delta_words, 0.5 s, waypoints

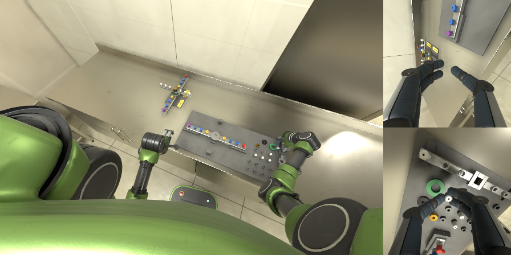R 563 862 317, 1 100 -8, 12 -8 -99, 5, tips 0 -12 145, 12 9 147, -12 11 146. L -125 729 340, 19 64 74, -16 77 -62, 13, tips 0 16 145, 12 -14 146, -12 -14 146. Base. Camera 941, 0 88 47, 100 0 0

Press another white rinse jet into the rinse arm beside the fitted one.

R right 55 up 7 away 4 ccw 4 close 5t500506498i500495498m500495498 L right 0 open 1t500500500i500500500m500500500 B500500500
